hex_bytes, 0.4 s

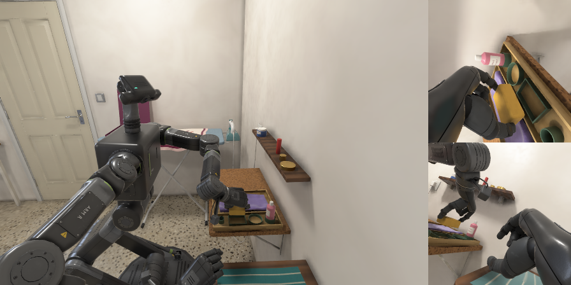R -7 564 424, 57 49 66, 49 -85 21, 21, tips 15 22 124, 15 72 125, 6 43 74, -10 40 66, -21 39 60. L 86 560 660, 4 82 57, -100 1 5, 43, tips 16 -7 125, 14 -85 125, 7 -45 62, -10 -43 56, -22 -41 51. Base. Camera 643, -1 36 93, 100 2 0

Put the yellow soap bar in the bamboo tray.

800800800800800800C888008008008008008008008008008008008008008008008E47EA90D79780F762B66800800800800800800800800800800800800800800800800800800
